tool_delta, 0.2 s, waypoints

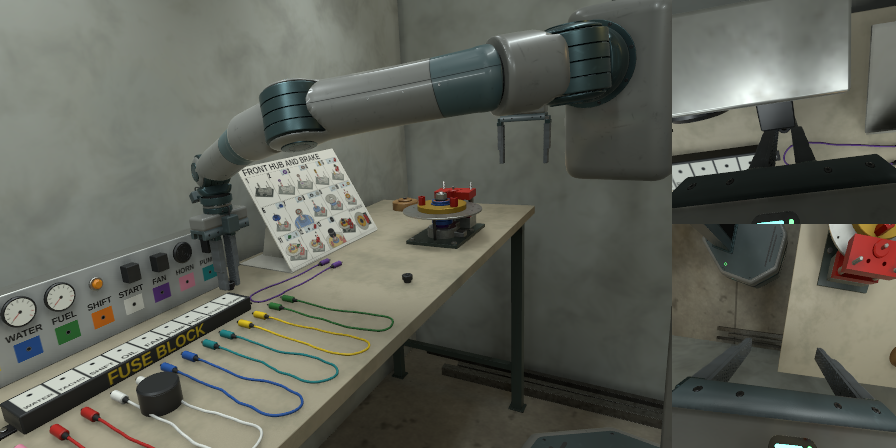R 567 211 1470, 0 100 0, -83 0 56, 118. L -278 364 1011, 0 100 0, 57 0 82, 22. Base. Camera 394, -2 24 97, 100 9 0

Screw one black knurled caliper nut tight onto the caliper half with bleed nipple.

R500500500 L497508451500500495478 B500500500
